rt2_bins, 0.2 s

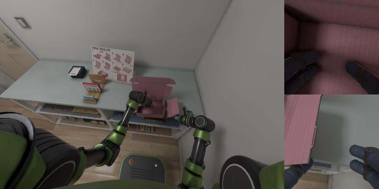R 468 -249 872, 67 -12 -73, 19 -93 32, 51, tips 0 -35 146, 12 33 147, -12 33 147. L 533 36 822, 25 7 -96, 9 -100 -5, 37, tips 0 28 146, 12 -26 147, -12 -26 147. Base. Head 7 54. Camera 100 10 1586, 58 7 -81, 12 -99 0

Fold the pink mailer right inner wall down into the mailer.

0 131 140 138 150 132 141 154 128 128 128 128 128 128 128 128 128 128 128 128 128 128 128 147 128 128 128 128 128 128 128 128 128 128 128 128 128 128
